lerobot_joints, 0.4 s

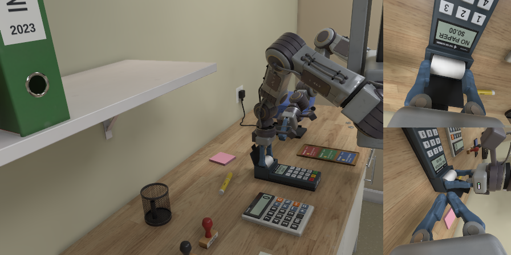R joints 121 44 17 128 -21 -8 -15, 323 -83 107, 16 85 -50, 10 49 86, 0. L joints 125 -9 41 100 32 -26 11, 354 26 65, 0 0 -100, 10 100 0, 55. Torso joints 562. Base. Camera 76 1038 603, 45 -81 -36, -89 -46 -8
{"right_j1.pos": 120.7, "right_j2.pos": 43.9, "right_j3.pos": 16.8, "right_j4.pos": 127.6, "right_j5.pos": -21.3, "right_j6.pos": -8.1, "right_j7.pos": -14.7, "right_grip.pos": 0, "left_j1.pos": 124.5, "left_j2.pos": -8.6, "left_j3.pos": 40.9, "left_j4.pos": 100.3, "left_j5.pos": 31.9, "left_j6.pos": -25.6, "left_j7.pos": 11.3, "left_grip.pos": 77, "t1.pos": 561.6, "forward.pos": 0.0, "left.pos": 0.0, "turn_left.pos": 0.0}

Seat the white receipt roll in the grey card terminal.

{"right_j1.pos": 120.7, "right_j2.pos": 43.9, "right_j3.pos": 16.8, "right_j4.pos": 127.6, "right_j5.pos": -21.3, "right_j6.pos": -8.2, "right_j7.pos": -14.7, "right_grip.pos": 0, "left_j1.pos": 124.2, "left_j2.pos": -8.7, "left_j3.pos": 40.8, "left_j4.pos": 100.3, "left_j5.pos": 31.8, "left_j6.pos": -25.3, "left_j7.pos": 11.3, "left_grip.pos": 91, "t1.pos": 561.6, "forward.pos": -0.1, "left.pos": -0.1, "turn_left.pos": 0.0}
